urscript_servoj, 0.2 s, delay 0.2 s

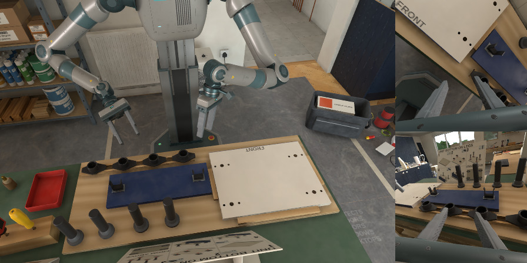R joints -14 59 -36 128 -36 -28 -85, 465 -251 956, 84 39 -37, 29 -91 -30, 68. L joints 38 27 -54 124 44 -102 -60, 500 69 979, 21 -19 -96, 74 -61 28, 68. Torso joints 876. Base. Camera 1227 -32 1749, -68 7 -73, 13 99 -3
servoj([-0.2472, 1.0272, -0.6356, 2.2420, -0.6287, -0.4808, -1.4760]) # right
rq_move(119) # right
servoj([0.6628, 0.4638, -0.9470, 2.1562, 0.7657, -1.7844, -1.0449]) # left
rq_move(120) # left
set_torso([0.876])
set_base([0.000, 0.000, 0.0000])

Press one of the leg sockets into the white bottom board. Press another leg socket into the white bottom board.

servoj([0.1581, 1.1056, -0.9093, 2.3209, -0.0283, -0.9040, -1.8028]) # right
servoj([0.7991, 0.3326, -1.2948, 2.1106, 0.4919, -1.7994, -1.3399]) # left
set_base([0.000, 0.000, 0.0005])
